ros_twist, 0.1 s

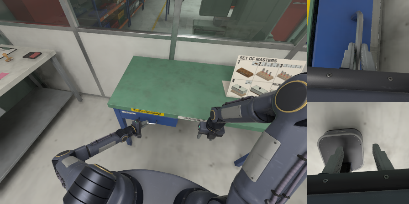R 396 -212 918, 1 0 -100, 0 -100 0, 54. L 540 154 728, 74 -57 -35, -43 0 -91, 12. Base. Head 10 50. Camera 48 14 1585, 63 11 -77, 17 -98 0

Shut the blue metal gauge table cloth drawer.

right_twist: {linear: {x: 0.000, y: 0.000, z: 0.000}, angular: {x: 0.00, y: 0.00, z: 0.00}}
right_gripper: {position: 0.054}
left_twist: {linear: {x: 0.013, y: 0.000, z: 0.000}, angular: {x: 0.00, y: 0.00, z: 0.00}}
left_gripper: {position: 0.000}
cmd_vel: {linear: {x: 0.000, y: 0.000}, angular: {z: 0.00}}
head: {pan: 0.00, tilt: 0.00}
